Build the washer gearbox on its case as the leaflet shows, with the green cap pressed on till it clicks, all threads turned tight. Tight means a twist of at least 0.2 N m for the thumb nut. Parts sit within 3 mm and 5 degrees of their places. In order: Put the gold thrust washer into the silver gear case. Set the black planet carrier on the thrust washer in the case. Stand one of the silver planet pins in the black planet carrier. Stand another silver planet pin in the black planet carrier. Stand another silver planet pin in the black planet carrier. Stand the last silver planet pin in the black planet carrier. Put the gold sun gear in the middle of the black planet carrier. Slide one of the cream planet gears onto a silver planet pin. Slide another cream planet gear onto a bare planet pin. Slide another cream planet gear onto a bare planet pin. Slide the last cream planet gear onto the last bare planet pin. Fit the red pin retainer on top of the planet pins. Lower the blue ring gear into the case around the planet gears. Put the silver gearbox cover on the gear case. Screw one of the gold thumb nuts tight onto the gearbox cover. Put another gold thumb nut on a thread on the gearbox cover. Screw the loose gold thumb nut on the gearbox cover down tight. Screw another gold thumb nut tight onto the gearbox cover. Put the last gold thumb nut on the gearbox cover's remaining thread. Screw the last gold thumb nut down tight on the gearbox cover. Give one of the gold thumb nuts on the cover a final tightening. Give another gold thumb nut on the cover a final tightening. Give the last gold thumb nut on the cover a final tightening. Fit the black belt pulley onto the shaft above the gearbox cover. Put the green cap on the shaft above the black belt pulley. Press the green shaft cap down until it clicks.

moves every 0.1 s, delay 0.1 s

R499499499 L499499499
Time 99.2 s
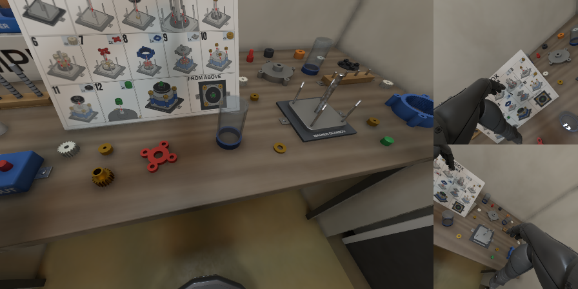C551 R580478289500600500488500599096t515488623i521606624m504606625r487607622l472604602e612488223 L483502327500600500512500401096t515512623i521394624m504394625r487393622l472396602e429494265 E493530

R499497498 L499497498
R499492496e500493497 L499492497e502499503
R499486495501500500500e501486493 L499485495501500500500e503496504
R499479494e502478490 L500478495e504490503
R499476495501500500500e502473490 L500475495501500500500e505485500
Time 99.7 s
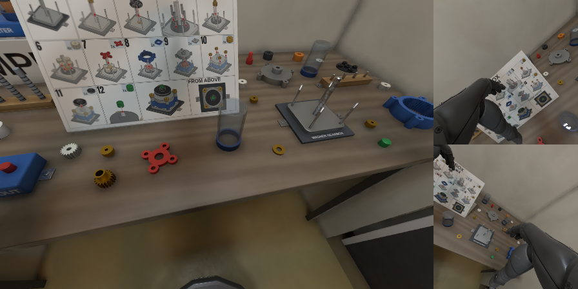C550 R580478290500600500488500599096t515488623i521606624m504606625r487607622l472604602e612488223 L483502328500600500513500401096t515512623i521394624m504394625r487393622l472396602e429495267 E493530

R500472497e500469491 L500472497e508481498
R500469498e497466492 L499469498e510479497
R499470499e497467493 L498470499e510479497
R498472499e499469493 L499473500e508479496
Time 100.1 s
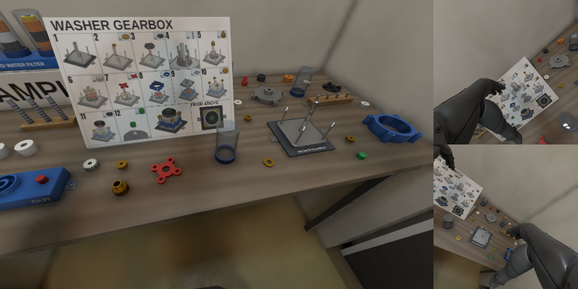C546 R579481298500600501487499599096t515488623i521606624m504606625r487607622l472604602e611490228 L481504335500600501513501401096t515512623i521394624m504394625r487393622l472396602e431502275 E493530

R498475499e501471492 L499476500e506479496
R499474499e500470493 L499474499501500500500e507478495
R499476499501500500500e500471493 L499475499e506479495
R499475500e499472494 L499475499e507479495
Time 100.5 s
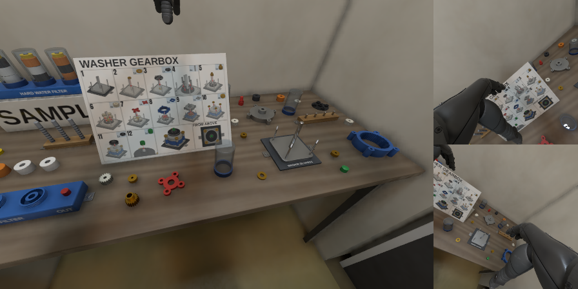C542 R578484306500600501487499599096t515488623i521606624m504606625r487607622l472604602e609491234 L480507344500600501513501401096t515512623i521394624m504394625r487393622l472396602e432506281 E493530

R499477500e500473494 L499478500e506480495
R499477500e500473495 L499478500e506479495
R499477499e500473495 L499478500e507480495
R498477499e499473496 L499477499e507480496
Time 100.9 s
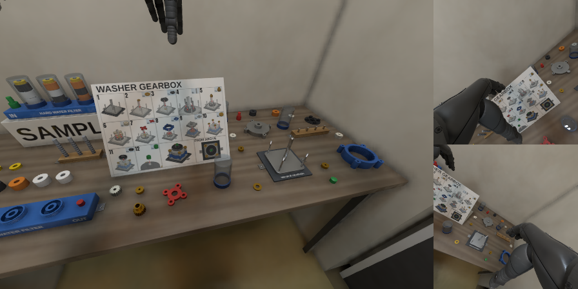C539 R577487314500600501487499599096t515488623i521606624m504606625r487607622l472604602e608492239 L479510351500600501513501401096t515512623i521394624m504394625r487393622l472396602e434510286 E493530

R498477499500500500500e499473496 L499478499500500500500e507480496
R498477500e499474497 L498478499e507480496
R499476500e498474497 L498477500e508479496
R499477500e499475497 L499478500e507480496
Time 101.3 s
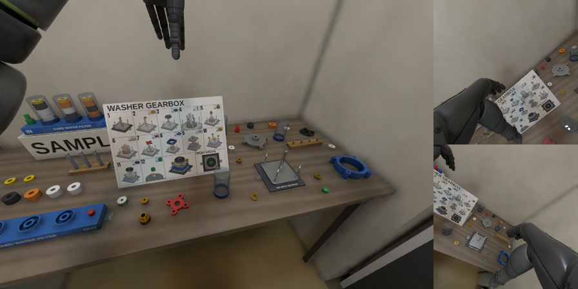C537 R576489319500600501487499599096t515488623i521606624m504606625r487607622l472604602e607491243 L478512357500600501513501401096t515512623i521394624m504394625r487393622l472396602e436512290 E493530

R499479500e500475497 L499479500500500500500e507481497
R499478500e499475498 L499478500e507480497
R499477500e498474498 L498477500e508480497
R498477500500500500500e498475499 L498479500e507481497
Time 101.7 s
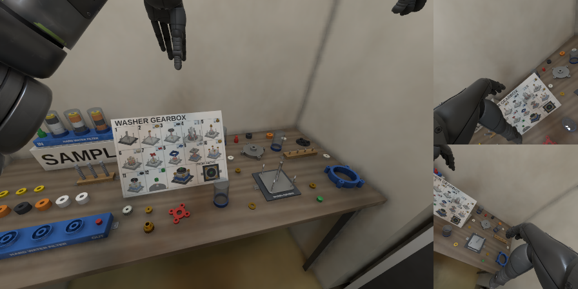C534 R575491325500600501487499599096t515488623i521606624m504606625r487607622l472604602e605493247 L477514363500600501513501401096t515512623i521394624m504394625r487393622l472396602e437515294 E493530

R498479501e499476499 L499480500e507482498
R498479501e499476499 L499480500499500500500e507482498
R499481501e501477498 L499481500e506483500
R499484500499500499500e503479498 L498485500e503487501
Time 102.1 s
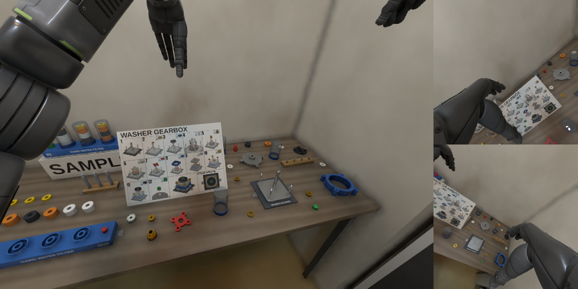C532 R575492330500600501487499599096t515488623i521606624m504606625r487607622l472604602e604493251 L477516367500600500513501401096t515512623i521394624m504394625r487393622l472396602e440518297 E493530

R499490500e503486499 L498491500e502494503
Re501494500 Le503500503
L499499500
hold
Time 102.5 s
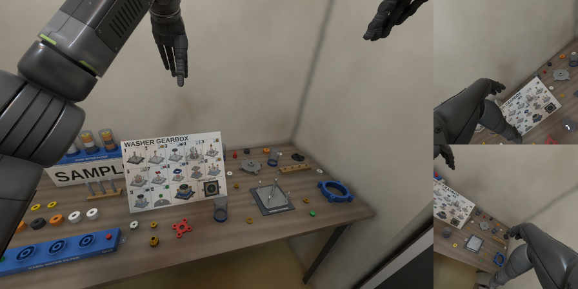C531 R574496333501600500487501599096t515488623i521606624m504606625r487607622l472604602e605494253 L476519370500600500513500401096t515512623i521394624m504394625r487393622l472396602e440522300 E493530

hold
hold
hold
E498510
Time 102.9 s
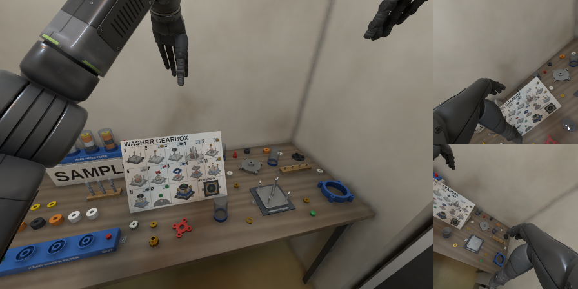C531 R574495333500600499487501599096t515488623i521606624m504606625r487607622l472604602e604493253 L477519370500600500513500401096t515512623i521394624m504394625r487393622l472396602e441521300 E493530

E494535
E488567
E483592
E482599
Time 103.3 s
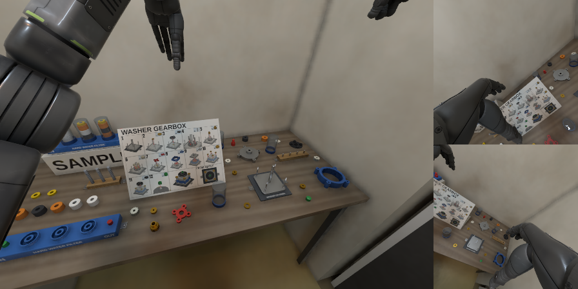C535 R573494334501600500486500599096t515488623i521606624m504606625r487607622l472604602e604492254 L475518370500600500514500401096t515512623i521394624m504394625r487393622l472396602e440520300 E493534

E485584
hold
hold
hold
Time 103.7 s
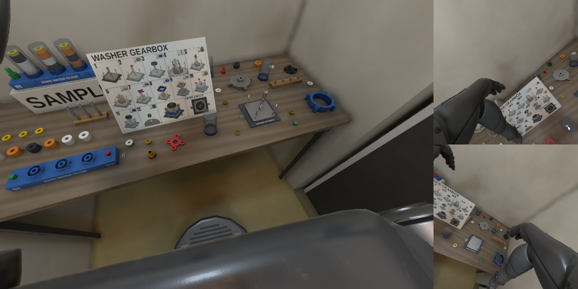C558 R565487343501600500478500598096t515488623i521606624m504606625r487607622l472604602e602486266 L465511372500600500521500402096t515512623i521394624m504394625r487393622l472396602e435514300 E488557

hold
hold
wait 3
R497499499500500502500
R495500500501500504500
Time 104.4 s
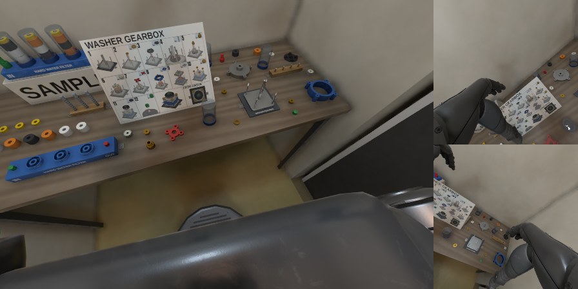C560 R565487344501600500478500598096t515488623i521606624m504606625r487607622l472604602e602485267 L464511372500600500522500402096t515512623i521394624m504394625r487393622l472396602e435513300 E488559

R491501501501499507500
R487501502501499511500e506504498
R482501502501498515500e507505497
R478500502501499519500e509507497
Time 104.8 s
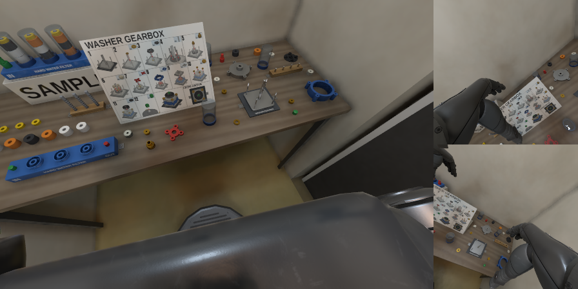C560 R562488345492600500477498597096t515488623i521606624m504606625r487607622l472604602e603487267 L464511372500600500522500402096t515512623i521394624m504394625r487393622l472396602e435513300 E488559

R475499502501499523500e512510498
R472497501499499528500e514512498
R470493500498499532500e516513498 L499499499
R469489499496500537500e517515498
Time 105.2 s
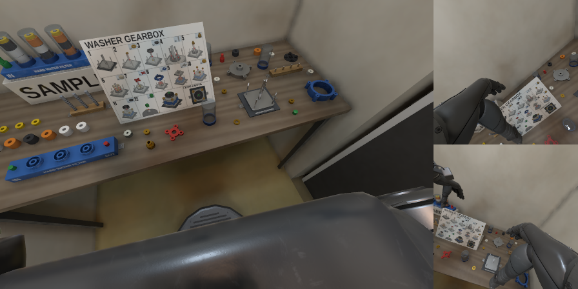C560 R553488346468595501477492597096t515488623i521606624m504606625r487607622l472604602e607489266 L464511372500600500522500402096t515512623i521394624m504394625r487393622l472396602e435513300 E488559

R470484497493501541500e518517498
R474479496490501545500e519520499
R479473497487502548500e520522499
R487470500483503551500e520523500
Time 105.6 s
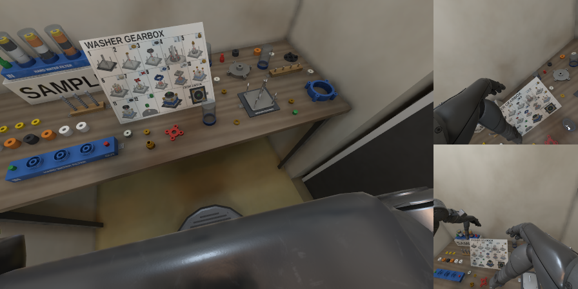C560 R539481345422562493483490598096t515488623i521606624m504606625r487607622l472604602e614495266 L464511372500600500522500402096t515512623i521394624m504394625r487393622l472396602e435513300 E488559

R497468503478504553500e519524500
R508470507474504556500e519527500
R518475513470504557500e519529500
R528484520466504558500e518530501
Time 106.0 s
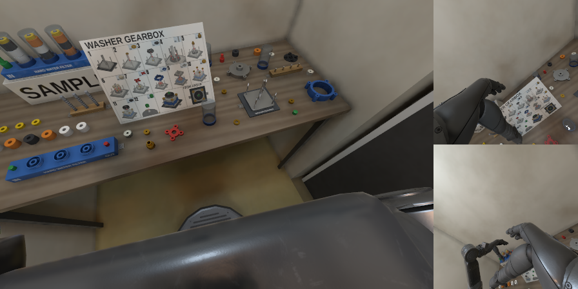C560 R536467346401496489489508599096t515488623i521606624m504606625r487607622l472604602e621504266 L464511372500600500522500402096t515512623i521394624m504394625r487393622l472396602e434513300 E488559

R536497527461505558500
R541514533457505558500
R540533535454505556500
R537553536452505554500e513533505
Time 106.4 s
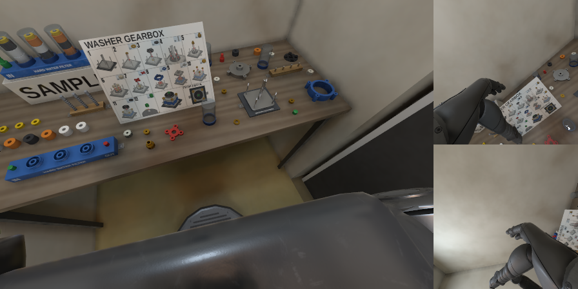C560 R550463357431429516475544586096t515488623i521606624m504606625r487607622l472604602e627515267 L464511372500600500522500402096t515512623i521394624m504394625r487393622l472396602e434513299 E488559

R530572532450506551500e511532505
R521585524449507545500e510532506
R513591514452509536500e507528506
R508590504455511529500e505524506
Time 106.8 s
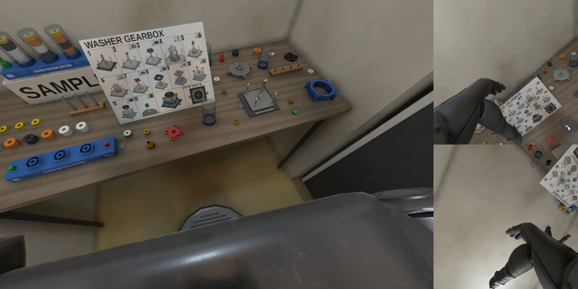C560 R564483370480425563446562557096t515488623i521606624m504606625r487607622l472604602e631528269 L464511372500600500522500402096t515512623i521394624m504394625r487393622l472396602e434513299 E488559

R509593497454513530500e503523507
R509596491449514536500e504524506
R506593485448514541500e503525506
R499586477449514541500e501525507
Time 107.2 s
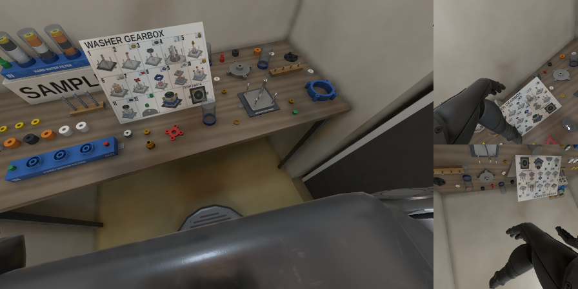C560 R570526373518485597422558523096t515488623i521606624m504606625r487607622l472604602e633538272 L464511372500600500522500402096t515512623i521394624m504394625r487393622l472396602e434513300 E488559

R492575470451514537500e501523506
R486565463452513533500
R483555458455512528500
R481545456458511523500
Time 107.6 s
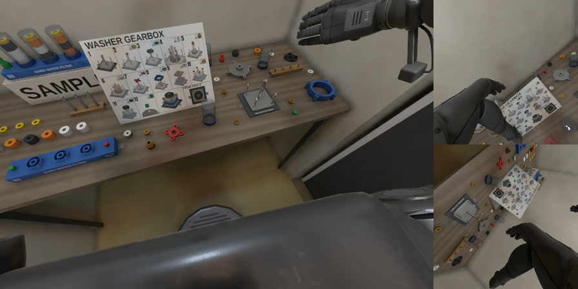C560 R568560362524557578404524511096t515488623i521606624m504606625r487607622l472604602e633547274 L464511372500600500522500402096t515512623i521394624m504394625r487393622l472396602e434514300 E488559

R482534456462509519500
R484524459466508515500
R485518462470506513500
R488512468474505510500
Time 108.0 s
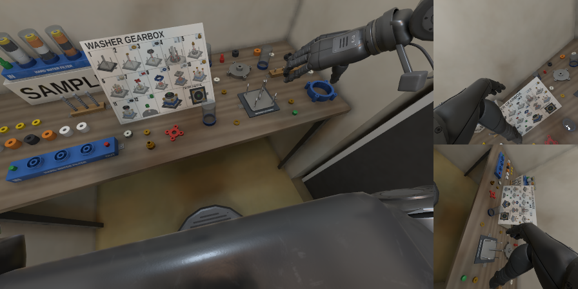C560 R562576344511593536401505516096t515488623i521606624m504606625r487607622l472604602e633555276 L464511372500600500522500402096t515512623i521394624m504394625r487393622l472396602e434514300 E488559

R490507473478503508500
R492504479483502505500
R494502484488501503500e499504502
R496500490493501502500e498508503
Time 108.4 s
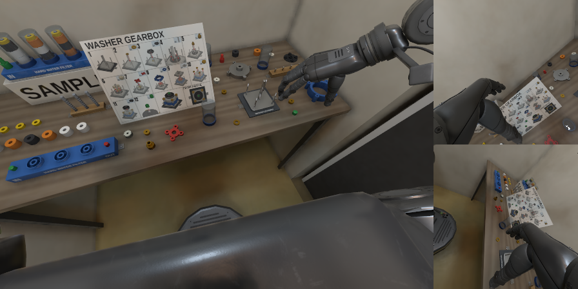C560 R558580333502600508402500520096t515488623i521606624m504606625r487607622l472604602e632557276 L464511372500600500522500402096t515512623i521394624m504394625r487393622l472396602e434514300 E488559

Re499507501
hold
hold
hold
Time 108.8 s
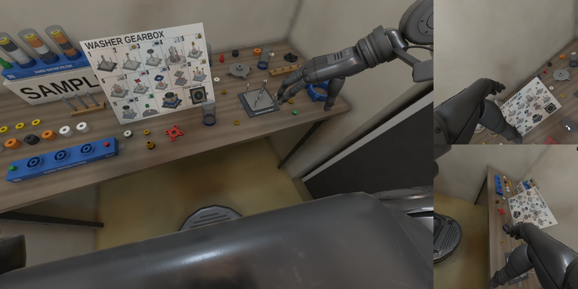C560 R557581330500600500402500521096t515488623i521606624m504606625r487607622l472604602e632558277 L464511372500600500522500402096t515512623i521394624m504394625r487393622l472396602e434513300 E488559

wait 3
R498498499
hold
R498498499
hold
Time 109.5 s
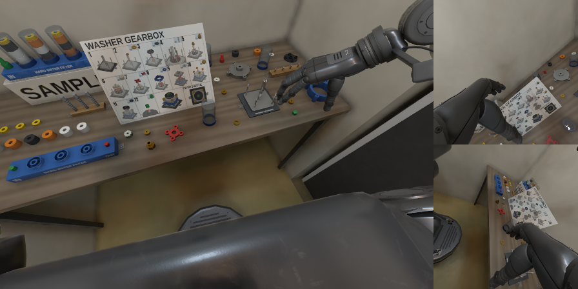C560 R557581330500600500402500521096t515488623i521606624m504606625r487607622l472604602e632558277 L464511372500600500522500402096t515512623i521394624m504394625r487393622l472396602e434514300 E488559

hold
hold
Ri499500500m500493500r500499500
Ri497500500m500467494r500480501l501492504
Ri495500500m501445473r501448487l503463506
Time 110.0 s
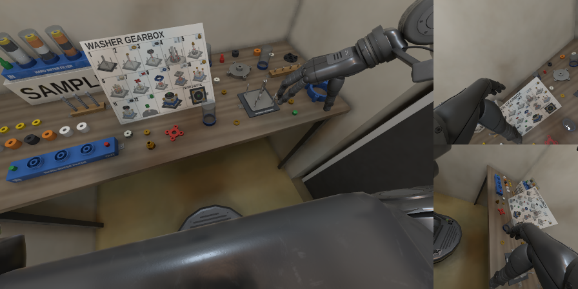C560 R557581330500600500402500521096t515488623i521606624m504604625r487606622l472604602e632558277 L464511372500600500522500402096t515512623i521394624m504394625r487393622l472396602e434514300 E488559

Rm502451457r502439457l507440486
Ri497500500m502475462r502461448l506449460
Rm501493480r502488463l506477456
Rm500498493r501499489l501497473
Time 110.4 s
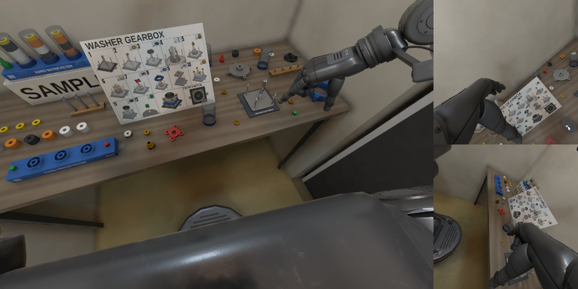C560 R557581330500600500402500521072t515488623i515605624m506544581r490540575l480539578e632558277 L464511372500600500522500402096t515512623i521394624m504394625r487393622l472396602e434514300 E488559

Rm500500495r500500498l500500490
R498499500t500502501i500493502m500500496r500501497l500500496
R495503502499501500500t500508501i500488501e501498501
R493508504498503500500t500512501i500485498r500500498e500499503
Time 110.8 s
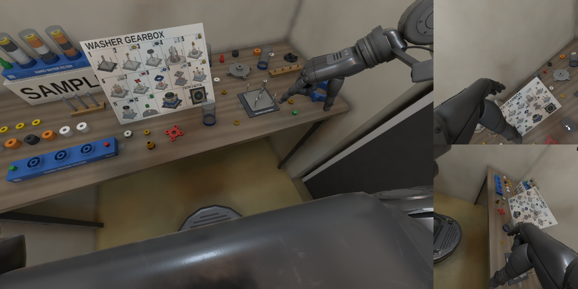C560 R557581330500600500402500521068t515489623i515601625m506544575r490540567l479539560e632557277 L464511372500600500522500402096t515512623i521394624m504394625r487393622l472396602e434514300 E488559

R490514508497506501500t500513501i500489494
R486519512496508502500i500489487
R482526515495510502500i501489485
R479531518494511502500t500501497i501490489
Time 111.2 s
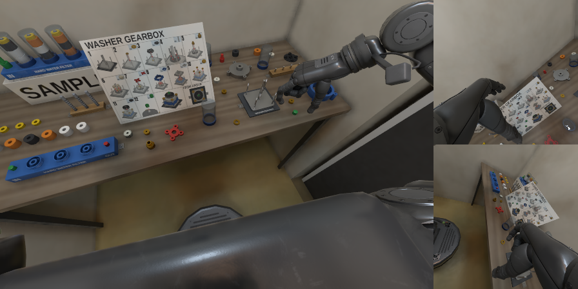C560 R553587333498600495404500529044t515504625i515581615m506543574r490540566l479539560e631561280 L464511372500600500522500402096t515512623i521394624m504394625r487393622l472396602e434513300 E488559

R477534520494512502500t500505493i501497496
R475537521493513503500t500511485i500498499
R475538521493514504500t500511484i500499500
R475538521493515504500t501509489
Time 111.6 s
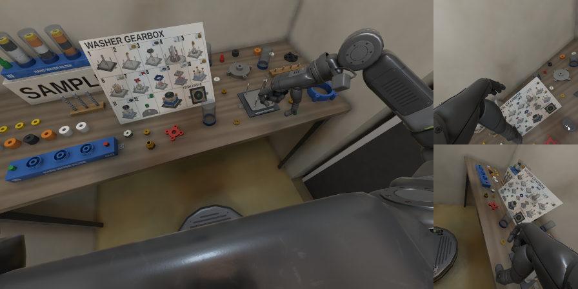C560 R544600341493599486410500544031t516513614i516575608m506543574r490540566l479539560e624575288 L464511372500600500522500402096t515512623i521394624m504394625r487393622l472396602e434513299 E488559

R476538521494515504500t500503502i501493498m500500499r500500499l500501499
R476538521494514504500t500499500i500499500m501500500l500501500
R476538520494514505500t500503497i500499500m500500501
R475538520494514505500t501511494i501493498m500500498r500500498l501500499
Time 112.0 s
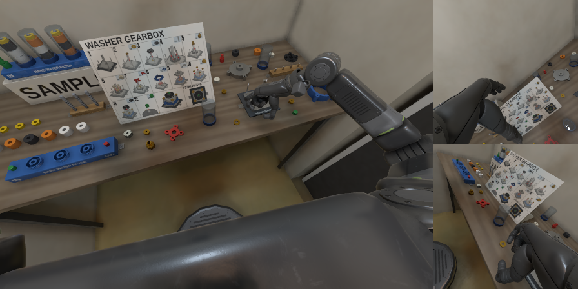C560 R535615349485597479420500560025t516517609i517571607m507543574r490540566l478539559e616586292 L464511372500600500522500402096t515512623i521394624m504394625r487393622l472396602e434513299 E488559

R477537519495513505500t500498499i500502501m499500500r500500501l500499500
R479534518496512505500t500498500i499503501r500500501
R482530515497511505500i499506501m500500501l500500501
R484524513497510504500
